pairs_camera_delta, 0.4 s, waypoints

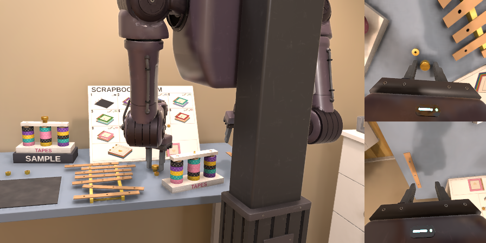R 200 67 1358, -14 78 61, -97 2 -24, 51. L -98 161 1278, -4 97 23, -88 -14 45, 41. Base. Camera 472, 4 -97 -23

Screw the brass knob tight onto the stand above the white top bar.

R: position x=+0 y=+0 z=+0 | L: position x=-1 y=+0 z=+0 rotation rx=+0.1 ry=+0.0 rz=+0.0 grip=-19 | base forward=+0 left=+0 turn_left=+0.0
